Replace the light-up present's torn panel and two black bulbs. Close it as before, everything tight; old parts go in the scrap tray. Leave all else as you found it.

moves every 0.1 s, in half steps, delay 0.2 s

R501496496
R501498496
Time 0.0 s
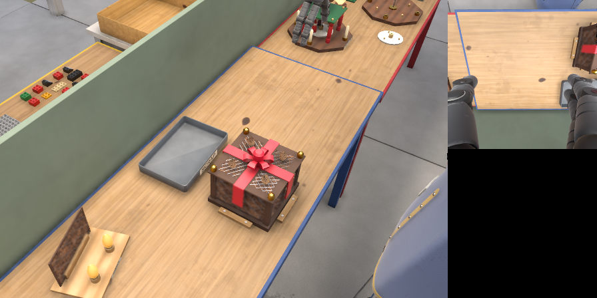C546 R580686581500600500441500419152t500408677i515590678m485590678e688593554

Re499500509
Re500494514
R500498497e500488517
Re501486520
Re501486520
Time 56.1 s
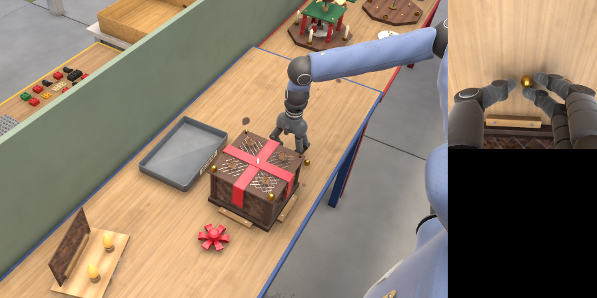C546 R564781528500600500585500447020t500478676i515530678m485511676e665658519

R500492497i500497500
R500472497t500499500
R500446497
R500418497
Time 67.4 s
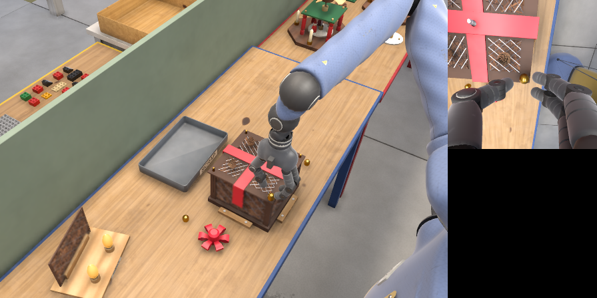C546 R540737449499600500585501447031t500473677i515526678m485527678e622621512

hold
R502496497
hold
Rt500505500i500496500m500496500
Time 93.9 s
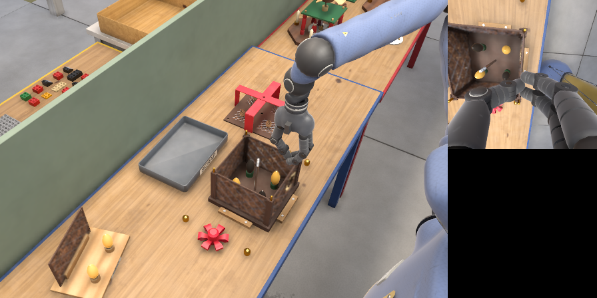C546 R553722470504600497585495448000t500493674i515506676m485506676e650613507

hold
Rt500504499
R501508496t500502499i500498499m500498499
R502528494t500495500i500505500m500505500
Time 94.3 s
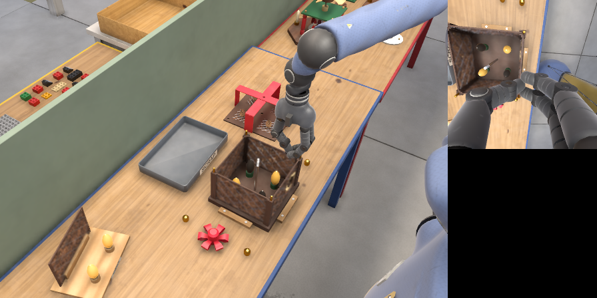C546 R553719470504600497585495448000t500493674i515506677m485506677e651611506

R501548496t500486502i500512501m500512501
R500558497t500484503i500514502m500514502e492532519
R500562497t500489502e490532517
R502562497e490534517
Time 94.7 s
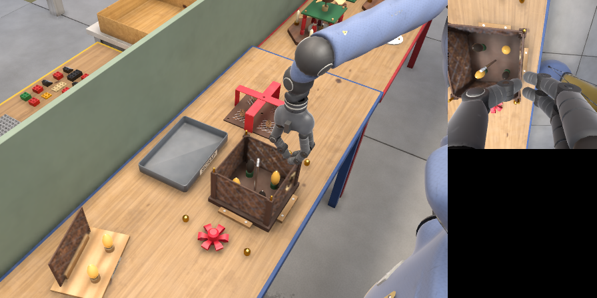C546 R553728470505600497585494448012t500482676i515516678m485516677e648615509

R502560497e490534517
R501554496e491532516
R501550496e492530514
R501550496e492530514
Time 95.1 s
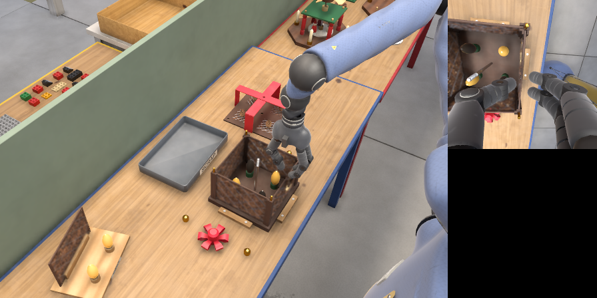C546 R553741470505600497585494448021t500477677i515521678m485521678e644621512

R501546498e491530513
R500542497e494528513
R500528497e498524510
Re504512505
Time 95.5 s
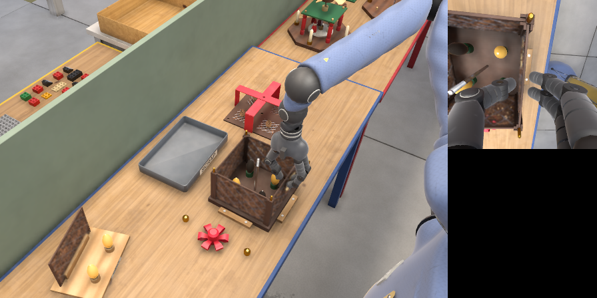C546 R553751470505600497585494448021t500477677i515521678m485521678e641624513

hold
R501498496
hold
Rt500506500i500494500m500494500
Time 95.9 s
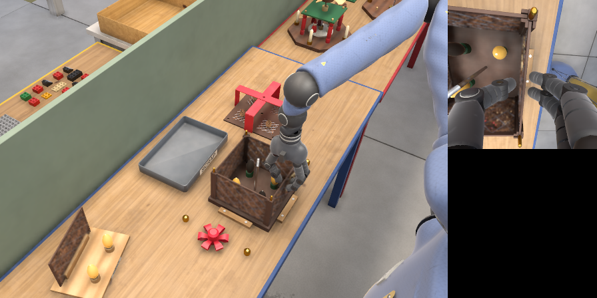C546 R553754470505600497585495448021t500477677i515521678m485521678e640626514

hold
Rt500506500i500494500m500494500
Rt500506500i500494500m500494500
Rt500506500i500494500m500494500
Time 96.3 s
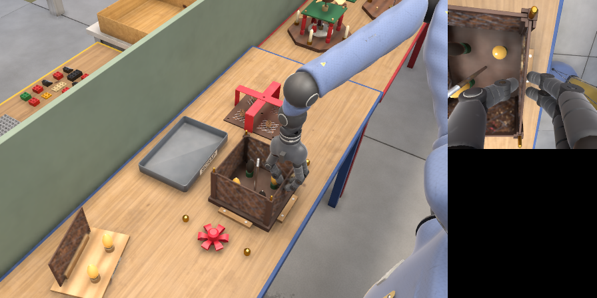C546 R553754470505600497585495448011t500482677i515516678m485516678e640627514

Rt500506500i500494500m500494500
Rt500501499i500498499m500499499
Rt500505498i500495498m500496498
Rt500509495i500492496m500493496
Rt500512495i500490496m500491496
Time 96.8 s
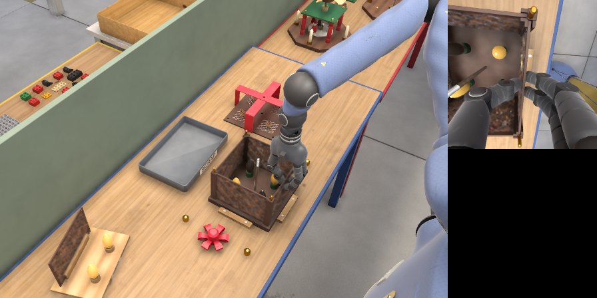C546 R553754470505600497585495448002t500487677i515512679m485511679e640627514

R500486497
R500468497i500490496m500491497
R500458497
R500456497
R500466497
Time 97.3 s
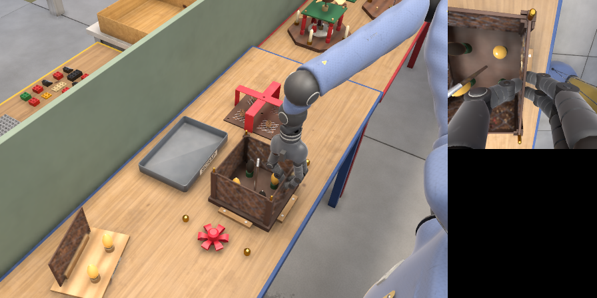C546 R553750470505600497585495448000t500489676i515511678m485510678e642625513

hold
hold
hold
hold
